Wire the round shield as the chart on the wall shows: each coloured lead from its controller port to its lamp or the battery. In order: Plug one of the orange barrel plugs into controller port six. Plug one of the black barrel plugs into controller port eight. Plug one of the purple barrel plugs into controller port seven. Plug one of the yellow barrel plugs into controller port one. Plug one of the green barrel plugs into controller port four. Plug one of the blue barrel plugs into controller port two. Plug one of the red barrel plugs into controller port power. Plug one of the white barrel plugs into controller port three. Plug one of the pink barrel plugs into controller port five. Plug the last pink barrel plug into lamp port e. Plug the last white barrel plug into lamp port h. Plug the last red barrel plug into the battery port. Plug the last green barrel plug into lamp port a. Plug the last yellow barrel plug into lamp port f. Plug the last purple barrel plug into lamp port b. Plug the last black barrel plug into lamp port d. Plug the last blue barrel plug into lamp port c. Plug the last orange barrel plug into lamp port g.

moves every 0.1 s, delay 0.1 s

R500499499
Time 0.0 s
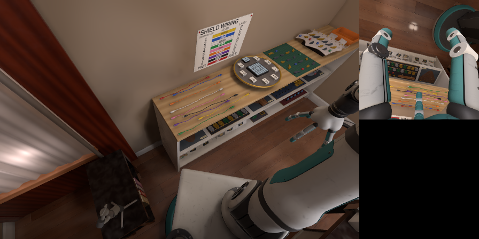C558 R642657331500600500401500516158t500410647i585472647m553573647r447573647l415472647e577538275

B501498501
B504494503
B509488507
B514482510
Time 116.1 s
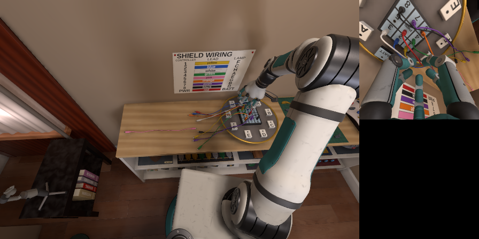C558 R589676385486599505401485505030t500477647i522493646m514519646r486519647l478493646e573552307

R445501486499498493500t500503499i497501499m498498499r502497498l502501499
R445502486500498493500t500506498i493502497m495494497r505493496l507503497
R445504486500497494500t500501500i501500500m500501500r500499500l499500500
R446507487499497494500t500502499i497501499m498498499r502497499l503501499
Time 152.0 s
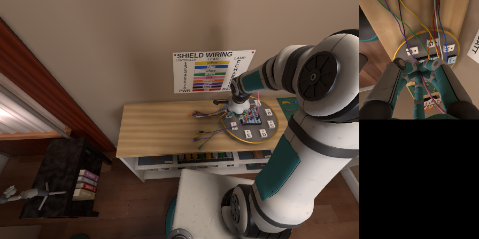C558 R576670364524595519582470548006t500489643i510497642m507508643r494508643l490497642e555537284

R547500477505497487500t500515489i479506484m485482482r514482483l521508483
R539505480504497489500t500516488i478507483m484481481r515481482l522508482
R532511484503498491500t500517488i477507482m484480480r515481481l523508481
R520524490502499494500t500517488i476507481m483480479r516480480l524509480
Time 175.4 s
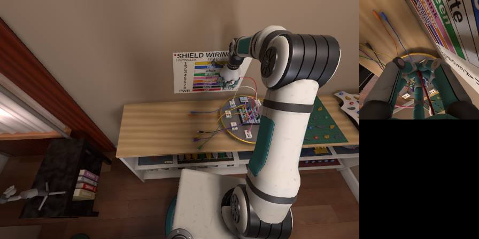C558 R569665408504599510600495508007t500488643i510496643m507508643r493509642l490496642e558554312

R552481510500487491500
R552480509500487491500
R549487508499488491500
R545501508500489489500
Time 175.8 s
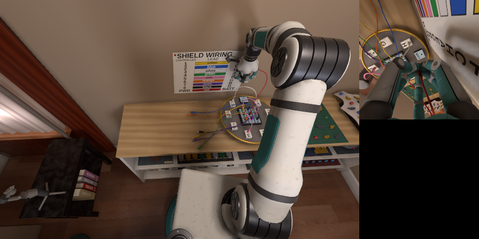C558 R591656413514598511595484528007t500488643i510496642m507508643r493508642l490496642e564556313

R534519506502492488500
R516539502504496488500
R502551499506500489500
R497554498506501490500
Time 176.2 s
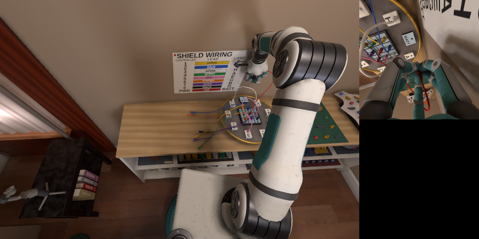C558 R606664416528595515587468538007t500488643i510496642m507508643r493508642l490496642e567560317

R497551498505500492500
R498547498504500495500
R498536499
R499517499
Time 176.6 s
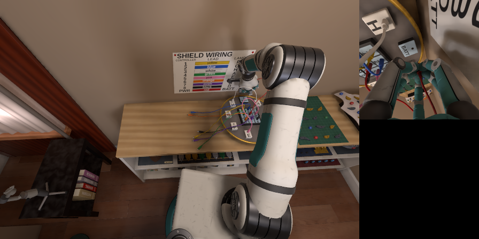C558 R606686416539590521583456535007t500488643i510496642m507508643r493508642l490496642e566567323

R500503498501500500500
R500499498
hold
hold
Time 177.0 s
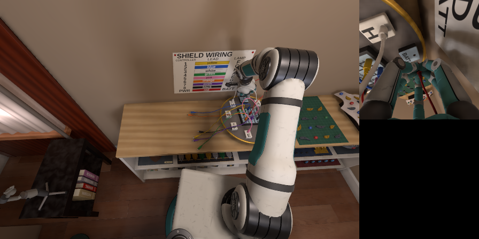C558 R606691416540589522582455535007t500488643i510496642m507508643r493508642l490496642e566569325

Rl524510479
R501500499500500501500
R501505499499500504500
R501510499499500507500
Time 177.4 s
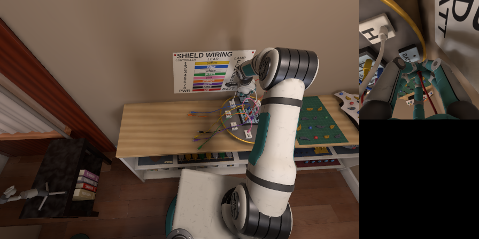C558 R606691416538590521583456535007t500488643i510496642m507508643r493508642l490496642e566570325

R501511499499500505500
R501509498
R501507499
R501507499
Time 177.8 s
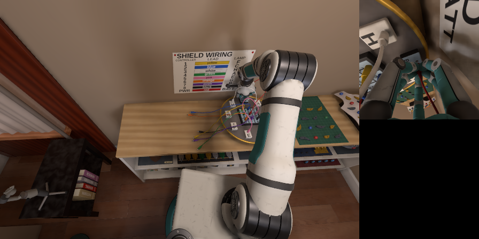C558 R606696416533592520585462535007t500488643i510496642m507508643r493508642l490496642e568572326

R501508499
R501509499
R501509499
R501508498
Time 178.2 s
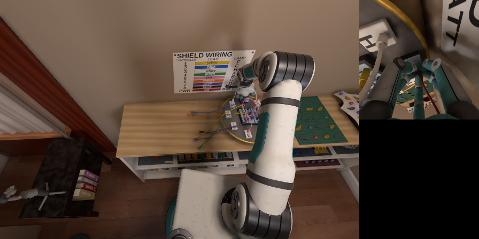C558 R606698417533592520585461535006t500489642i510496642m507508643r493509642l490497642e569574328

R501508498
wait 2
R501502498t500513492i477508482m484481482r513482484l521508483
R501499498t500508495i484505489m489487489r509488491l515506490
Rt500503498i494502497m496495497r503496497l506502497
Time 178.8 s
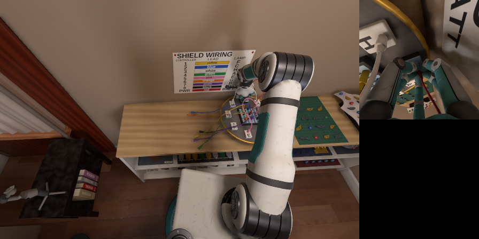C558 R606698416533592520585461535007t500489642i510496642m507509643r493509642l490497642e569574328

R500497498t500500499i500501500m499500500r501500500l500501500
R497486496i500500499m500500499r500500499l500500499
R494474496t500500499i500500499m500500499r500500499l500500499
R491465496t500499500i500500499m500500499r500500499l500500499
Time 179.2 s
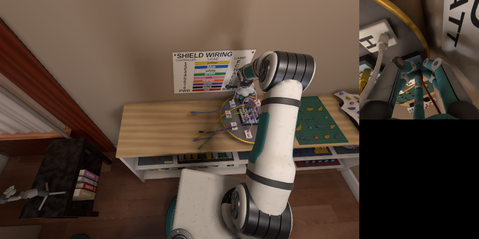C558 R605697415533592520585462535010t500487642i512496644m509510644r492510643l488496643e568573326

R489466497t500494503i506498502m503505502r497505502l494498502
R489466499t500493503i507498502m505507502r495507503l493498503
R491466499t500493503i507498502m504507502l492498503
R494465500t500495502i505499502m503505502r497505503l494498503
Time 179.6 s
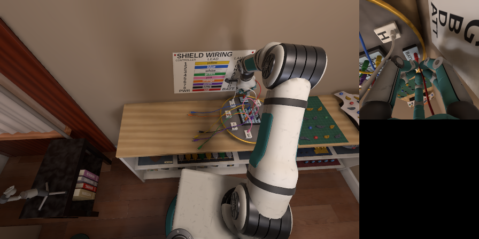C558 R601682415533592520585461535018t500483644i516495644m510513645r490514644l485495644e565564321

R495468501i504499502
R497480501t500498501
R499493500
hold
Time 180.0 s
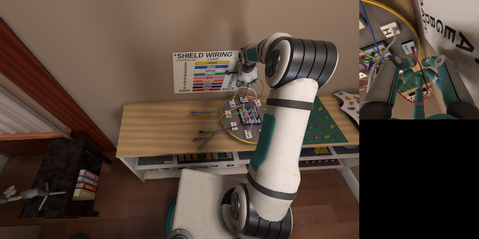C558 R599670416533592520585461535029t500478646i521493646m513518646r487518647l479493646e563559317

Rl499500500
R501495498500500501500t500498500i502499500m501502500r499501500l498499500
R501474495496500506500l498499500
R500452492493500511500
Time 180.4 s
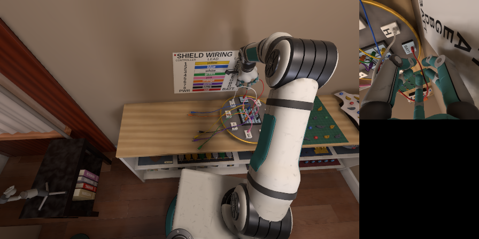C558 R598669415533592520585462535030t500477646i522493647m514518646r487519647l478493647e563559316

R491451486492499513500i501500500
R481463478492497512500i500501500
R471481467493496509500
R465494459495495506500t500501500i499500500m499499500r501499500l501501500
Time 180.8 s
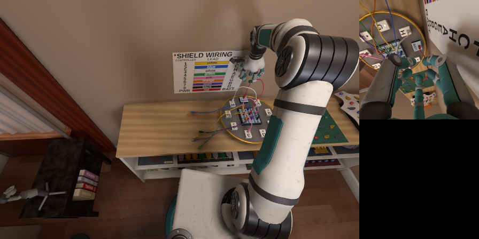C558 R594652410517598510589480540033t500476646i523493647m514520646r486520647l477492647e564553310

R462500454496495505500t500503499i496501498m498497498r503496498l504502498
R463501453496496505500t500501500i499500500m499499500r501498500l501501500
R463502453495495504500t500501499i498501499m499498499r502498498l502501499
R463503454495495504500t500504498i494502497m496495497r504494497l506502497
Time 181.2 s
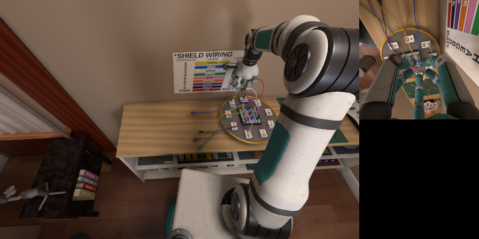C558 R578651391509599505587490547028t500478646i521493646m513518646r488517646l479494646e559543297

R463504454495495505500t500501501i499500501m499499501r500500501l501500501
R465507455496495506500t500502500i497501499m498497499r502497499l504501499
R469521460496495506500t500507497i490503495m494492495r506491495l510503495
R473535465496495505500t500500501i501500500m501500500r500501500l500499500
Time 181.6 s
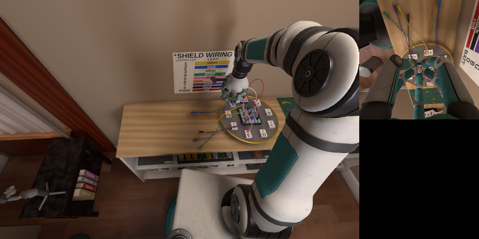C558 R562653372502600499584498554024t500479646i519494646m512516645r489515646l481494646e555537285

R478545471496495505500i504499502m502503502r497504502l496498502
R480548474496495505500m504506504r495507504
R481549475496496505500l496499502
R481549475497496506500t500499500
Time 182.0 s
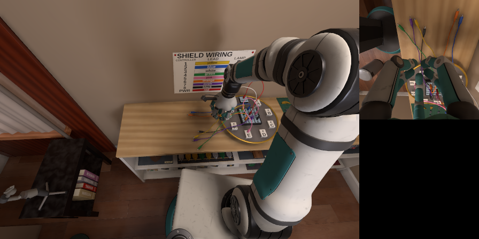C558 R551671359496600493579507561023t500480647i519494646m512516645r489516646l482494646e553539289

R482548474498495506500
R482547475498495505500
R482545476498495505500
R484541478498496505500
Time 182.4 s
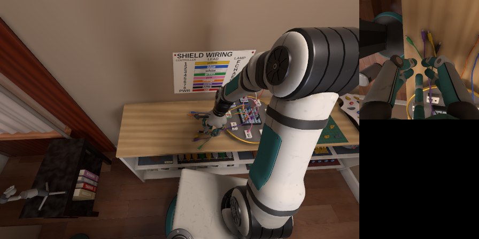C558 R542693348489599488574516565026t500479647i520494646m512517646r488517646l480493646e551545300

R490525485
hold
hold
hold
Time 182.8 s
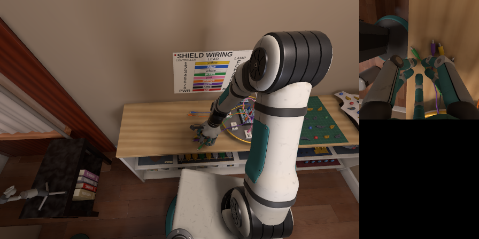C558 R537704342486598486571520568026t500479647i520494646m512517646r488517646l480493646e549550308

R494515493
R488530488
R490529490
R496519495500499501500
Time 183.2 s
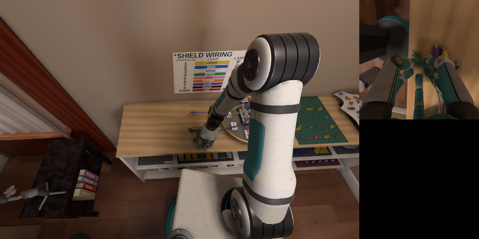C558 R534711340485598486571520568026t500479647i520494646m512517646r488517646l480493646e547554313

R498508495
R496501494t500502500i499500500m500499500r501499500l501500500
R495501494t500499500i500499500r500499500l500501500
R497501496t500502499i495501498m497496498r503495497l505502498
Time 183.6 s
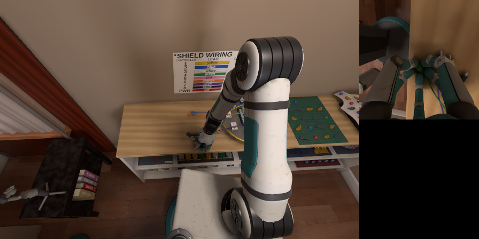C558 R532716338485598485570521568025t500481646i520494646m512517646r488517647l480493646e546557316

R498501496t500502499i494502497m496495497r504494497l507502497
R498501496m496495497
Rt500501500
hold
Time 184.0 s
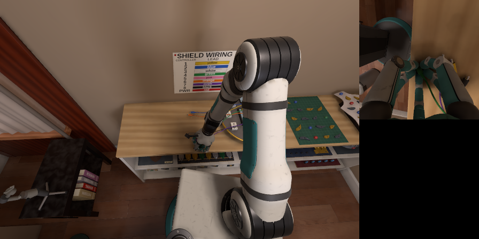C558 R531716337485598486570521568017t500484644i515495644m510514644r490513645l486495644e545557316

hold
R501498498
R501495498i499500500r503496498
R500489498t500501500i498501500m498497499l501501499
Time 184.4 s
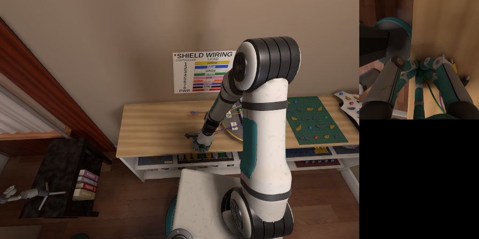C558 R531716337485598485570521568016t500484644i514495643m510513644r490513645l487496644e545557315

R500481498t500503499i497501499m497497499r503496498l503501499
R501471499t500504498i496501498m497496497r503496497l504502498
R501466499t500504498i495502497m496495497r503496497l505502497
R501477499t500504498i494502497m496495496r504495496l506502497
